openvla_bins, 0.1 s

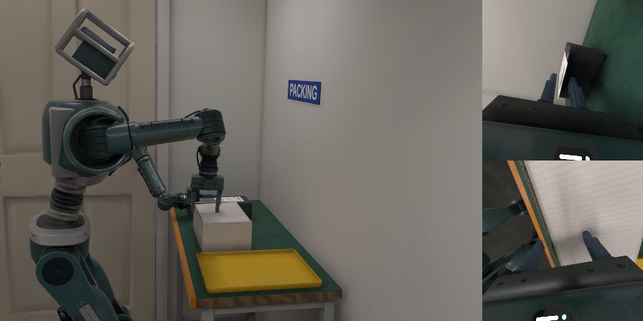R -128 171 1751, -9 98 16, 98 5 21, 75. L -104 164 2039, 97 -1 24, -4 98 18, 24. Base. Camera 594, 3 -98 -17

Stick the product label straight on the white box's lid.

128 128 128 128 128 128 175 128 127 128 128 128 128 0 128 128 128
